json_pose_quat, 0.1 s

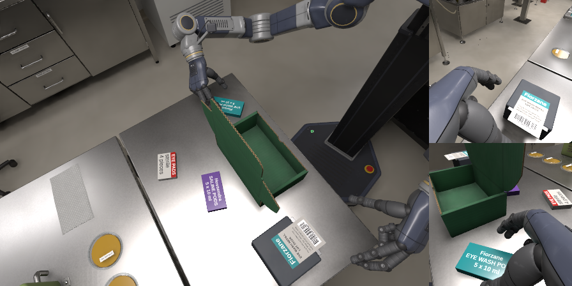R 441 -376 960, -24 57 -79, 88 46 6, 76, tips 15 1 125, 24 92 126, 6 92 125, -10 40 66, -21 39 60. L 557 127 1072, 39 -55 -74, -82 -58 0, 96, tips 15 12 123, 24 -105 124, 6 -106 125, -10 -40 66, -22 -39 59. Base. Camera 765 13 1617, -25 -38 -89, -69 71 -11
{"right": {"position": [0.441, -0.376, 0.960], "rotation": [0.262, -0.481, -0.814, -0.192], "gripper": 0.076, "thumb": [0.015, 0.001, 0.125], "index": [0.024, 0.092, 0.126], "middle": [0.006, 0.092, 0.125], "ring": [-0.010, 0.040, 0.066], "little": [-0.021, 0.039, 0.060]}, "left": {"position": [0.557, 0.127, 1.072], "rotation": [0.163, 0.828, -0.431, 0.319], "gripper": 0.096, "thumb": [0.015, 0.012, 0.123], "index": [0.024, -0.105, 0.124], "middle": [0.006, -0.106, 0.125], "ring": [-0.010, -0.040, 0.066], "little": [-0.022, -0.039, 0.059]}, "base": [0.000, 0.000, 0.000]}

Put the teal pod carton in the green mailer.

{"right": {"position": [0.438, -0.371, 0.948], "gripper": 0.074, "thumb": [0.015, 0.005, 0.125], "index": [0.023, 0.091, 0.126], "middle": [0.006, 0.089, 0.125], "ring": [-0.010, 0.040, 0.065], "little": [-0.021, 0.039, 0.059]}, "left": {"index": [0.024, -0.106, 0.124], "middle": [0.005, -0.106, 0.125]}}
